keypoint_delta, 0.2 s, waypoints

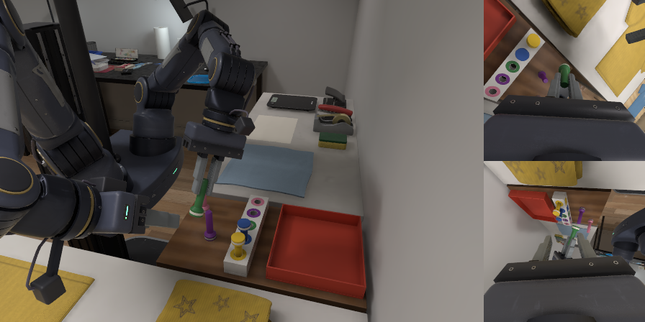R -132 324 371, 49 64 59, -87 32 37, 50. L -80 362 512, -27 91 -33, -85 -38 -36, 15. Base. Camera 529, 0 51 86, 100 1 0

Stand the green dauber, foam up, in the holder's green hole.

R500499501 L524500529490483481463477468 B500500500
